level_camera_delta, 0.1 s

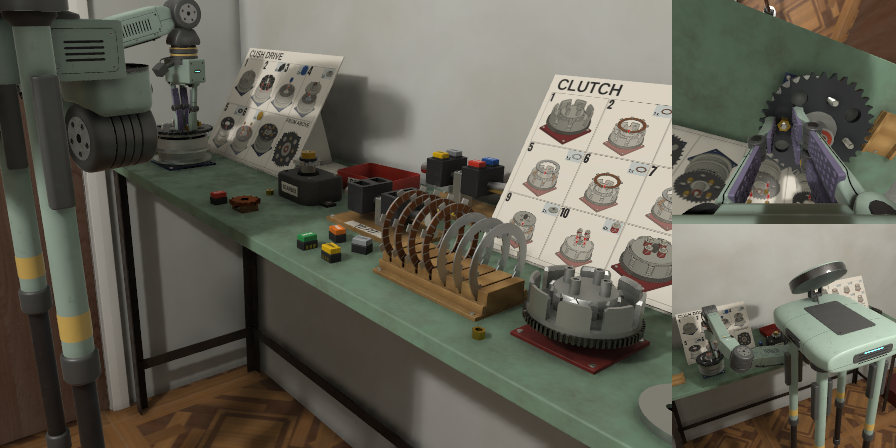R -349 249 1521, 0 100 0, -81 0 59, 20. Base. Camera 356, 0 31 95, 100 -1 0

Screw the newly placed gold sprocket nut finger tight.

R499500498500487500508 B500500500
